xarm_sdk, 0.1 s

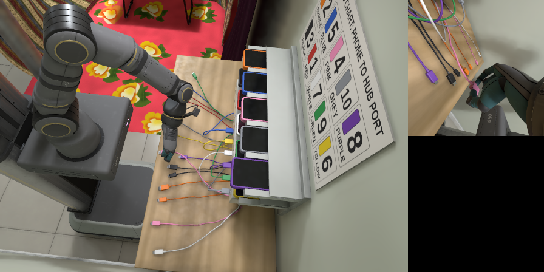R 331 -5 70, -33 -12 -94, 13 -99 8, 5, tips 14 27 90, 16 52 92, 5 38 53. Base. Camera 459 -325 832, -1 46 -89, 99 10 4
arm.set_servo_cartesian([330.8, -4.9, 70.1, 174.9, 20.1, 5.5])
arm.set_gripper_position(55)
arm.move_thumb(14.4, 26.9, 90.0)
arm.move_index(15.6, 52.1, 91.9)
arm.move_middle(5.4, 37.5, 53.0)
base.move(0.0, 0.0, 0.0)

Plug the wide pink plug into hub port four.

arm.set_servo_cartesian([333.3, 31.8, 32.3, 175.2, 20.1, 5.6])
arm.set_gripper_position(0)
arm.move_thumb(15.4, 38.4, 84.5)
arm.move_index(17.0, 41.9, 86.6)
arm.move_middle(5.4, 37.5, 52.9)
